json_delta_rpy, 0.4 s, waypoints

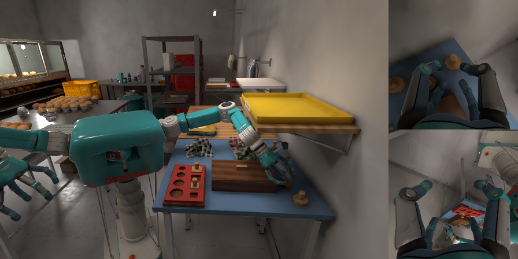R 497 -239 210, 7 42 -91, -72 65 24, 100, tips 0 -57 123, 56 0 123, 0 56 123, -56 0 123. L 604 567 91, 65 39 -66, 76 -37 53, 37, tips 0 26 123, 26 0 123, 0 -25 123, -25 0 123. Base. Camera 1055 -23 567, -85 37 -38, 41 91 -2

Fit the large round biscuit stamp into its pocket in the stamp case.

{"right": {"position": {"x": 0.2, "y": -0.1, "z": -0.1}, "thumb": {"thumb_x": 0.0, "thumb_y": -0.1, "thumb_z": 0.0}, "index": {"index_x": 0.3, "index_y": 0.0, "index_z": 0.0}, "middle": {"middle_x": 0.0, "middle_y": 0.2, "middle_z": 0.0}, "ring": {"ring_x": -0.3, "ring_y": 0.0, "ring_z": -0.1}}, "left": {"position": {"x": 48.6, "y": 29.8, "z": -30.5}, "rotation": {"roll": -8.0, "pitch": 12.8, "yaw": -0.9}, "thumb": {"thumb_x": 0.0, "thumb_y": 0.4, "thumb_z": 0.2}, "index": {"index_x": 0.2, "index_y": 0.0, "index_z": 0.4}, "middle": {"middle_x": 0.0, "middle_y": -0.7, "middle_z": 0.4}, "ring": {"ring_x": -0.7, "ring_y": 0.0, "ring_z": 0.4}}, "base": {"forward": -0.3, "left": 0.0, "turn_left": 0.0}}
